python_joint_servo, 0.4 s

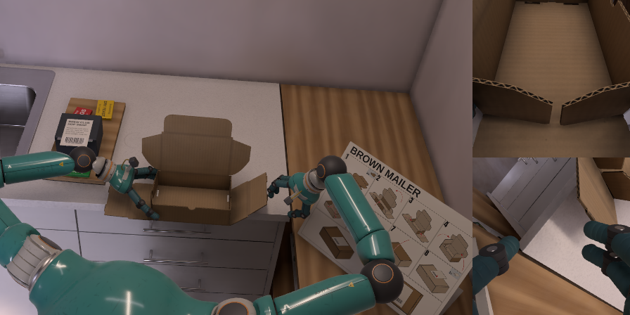R joints 116 86 -73 100 118 -72 -28, 546 -213 1004, 17 44 -88, 32 82 47, 56, tips 0 -37 145, 12 36 146, -12 35 146. L joints 63 88 -38 121 -55 34 -135, 488 128 940, 26 -84 -47, -96 -29 -2, 126, tips 0 79 143, 12 -74 146, -12 -69 147. Torso joints 383. Base. Camera -598 -361 2246, 70 18 -69, 33 -94 9
right.servo_j([2.023, 1.497, -1.275, 1.741, 2.063, -1.257, -0.493])
right.gripper.move(0.056)
right.move_thumb(0.000, -0.037, 0.145)
right.move_index(0.012, 0.036, 0.146)
right.move_middle(-0.012, 0.035, 0.146)
left.servo_j([1.107, 1.528, -0.656, 2.110, -0.957, 0.588, -2.350])
left.gripper.move(0.126)
left.move_thumb(0.000, 0.079, 0.143)
left.move_index(0.012, -0.074, 0.146)
left.move_middle(-0.012, -0.069, 0.147)
torso.move(0.383)
base.move(0.000, 0.000, 0.000)

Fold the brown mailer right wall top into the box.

right.servo_j([1.932, 1.490, -1.293, 1.828, 1.997, -1.146, -0.463])
right.move_thumb(0.000, -0.037, 0.146)
right.move_middle(-0.012, 0.036, 0.146)
left.servo_j([1.108, 1.522, -0.660, 2.104, -0.953, 0.599, -2.349])
left.gripper.move(0.119)
left.move_thumb(0.000, 0.066, 0.148)
left.move_index(0.012, -0.072, 0.147)
left.move_middle(-0.012, -0.049, 0.151)
